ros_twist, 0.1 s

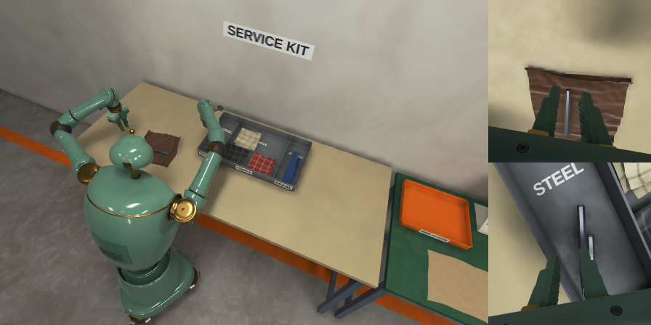R 714 -100 99, 22 -8 -97, -30 -96 1, 23. L 481 328 152, 0 -13 -99, 100 -6 0, 23. Base. Camera -350 -621 1287, 60 17 -78, 36 -93 7

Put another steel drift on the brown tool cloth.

right_twist: {linear: {x: 0.058, y: -0.079, z: -0.011}, angular: {x: -0.02, y: -0.01, z: -0.57}}
right_gripper: {position: 0.023}
left_twist: {linear: {x: 0.000, y: 0.000, z: 0.000}, angular: {x: 0.00, y: 0.00, z: 0.00}}
left_gripper: {position: 0.023}
cmd_vel: {linear: {x: 0.000, y: 0.000}, angular: {z: 0.00}}
